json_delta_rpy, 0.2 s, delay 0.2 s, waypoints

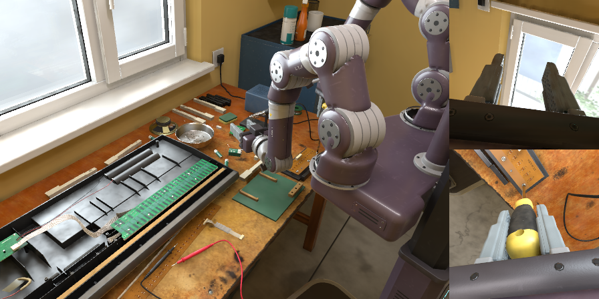R 372 -184 936, 0 1 -100, 97 -25 0, 32. L 491 96 933, 98 -21 -6, 21 98 0, 50. Base. Camera -272 793 1553, 63 -52 -57, -62 -79 4

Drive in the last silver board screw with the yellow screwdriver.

{"right": {"position": {"x": 0.8, "y": -0.8, "z": 3.0}, "rotation": {"roll": -0.4, "pitch": 0.2, "yaw": -29.6}, "grip": 0.00}, "left": {"position": {"x": 0.1, "y": -0.1, "z": 0.0}, "rotation": {"roll": 0.0, "pitch": -0.2, "yaw": -0.8}}, "base": {"forward": -0.4, "left": 0.2, "turn_left": 0.0}}
